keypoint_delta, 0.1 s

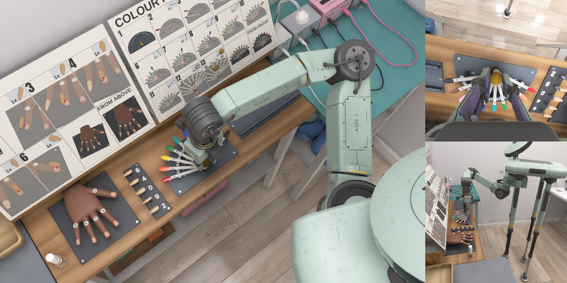R -15 983 386, 0 100 0, -67 0 -75, 23. Base. Camera 1048, 1 91 41, 100 -1 0

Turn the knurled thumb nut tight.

R500500500493500492506500507 B500500500
